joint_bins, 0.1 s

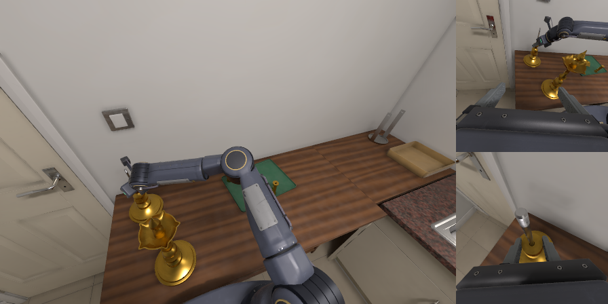R joints -11 76 50 68 86 -48 46, 611 194 992, 51 37 -78, 58 -81 0, 41. L joints 84 -40 -16 137 40 89 64, 185 314 1167, 78 -21 -59, -18 -98 11, 110. Torso joints 576. Base. Head -19 41. Camera 52 -26 1598, 71 -24 -66, -32 -95 0

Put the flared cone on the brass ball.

128 128 128 128 128 128 128 139 128 128 128 128 128 128 128 255 128 128 128 128 128 128
